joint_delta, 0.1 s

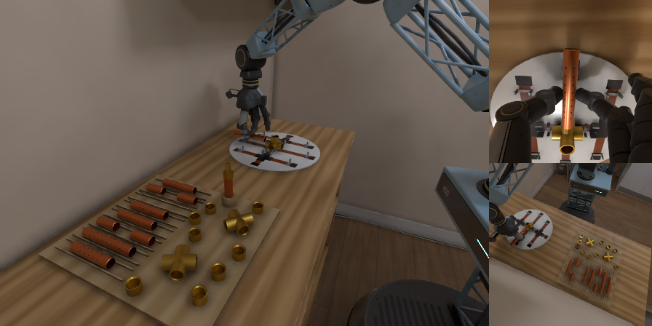R joints 7 45 -28 83 22 57 65, 760 -323 48, 0 -3 -100, -25 -97 3, 16, tips 0 -23 175, 30 96 176, 0 17 177, -30 94 176. Torso joints 327. Base. Camera 498 631 437, 25 -85 -47, -96 -29 1

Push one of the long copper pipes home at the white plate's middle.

R499498500504500495499485t500509497i500500500m500487495r500500500 B500500500
